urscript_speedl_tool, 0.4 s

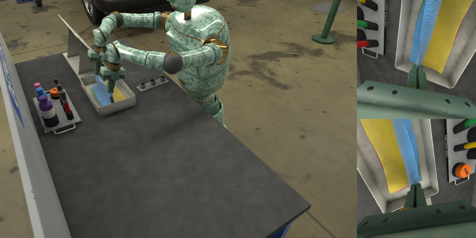R -441 778 1303, -25 95 -16, -81 -30 -50, 3. L -337 780 1134, -24 96 -16, 82 29 50, 3. Base. Camera 885, 0 65 76, 100 0 0

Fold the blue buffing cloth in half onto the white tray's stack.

speedl(in_tool([0.002, -0.029, 0.014, -0.09, 0.00, 0.00]), a=5) # right
rq_move(243) # right
speedl(in_tool([-0.002, 0.028, 0.013, 0.09, -0.01, 0.00]), a=5) # left
rq_move(243) # left
set_base([0.000, 0.000, 0.000])
